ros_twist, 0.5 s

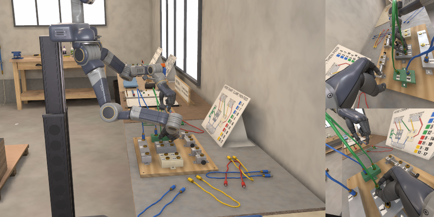R 434 -223 935, -53 53 -66, 75 66 -6, 1, tips 13 35 124, 16 58 126, 7 45 63, -11 43 56, -22 42 51. L 484 -39 1034, -6 -5 -100, -59 81 -1, 14, tips 15 -26 124, 15 -67 125, 6 -43 74, -10 -40 66, -22 -39 59. Base. Camera 195 -1951 1524, 14 96 -25, 99 -14 -1

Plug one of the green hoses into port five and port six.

right_twist: {linear: {x: 0.001, y: -0.004, z: -0.020}, angular: {x: 0.00, y: 0.00, z: 0.00}}
right_gripper: {position: 0.000}
right_thumb: {thumb_x: 0.000, thumb_y: 0.000, thumb_z: 0.000}
right_index: {index_x: 0.000, index_y: 0.000, index_z: 0.000}
right_middle: {middle_x: 0.000, middle_y: 0.000, middle_z: 0.000}
right_ring: {ring_x: 0.000, ring_y: 0.000, ring_z: 0.000}
right_little: {little_x: 0.000, little_y: 0.000, little_z: 0.000}
left_twist: {linear: {x: -0.001, y: 0.001, z: 0.000}, angular: {x: 0.00, y: 0.00, z: 0.00}}
left_gripper: {position: 0.014}
left_thumb: {thumb_x: 0.000, thumb_y: 0.000, thumb_z: 0.000}
left_index: {index_x: 0.000, index_y: 0.000, index_z: 0.000}
left_middle: {middle_x: 0.000, middle_y: 0.000, middle_z: 0.000}
left_ring: {ring_x: 0.000, ring_y: 0.000, ring_z: 0.000}
left_little: {little_x: 0.000, little_y: 0.000, little_z: 0.000}
cmd_vel: {linear: {x: 0.000, y: 0.000}, angular: {z: 0.000}}
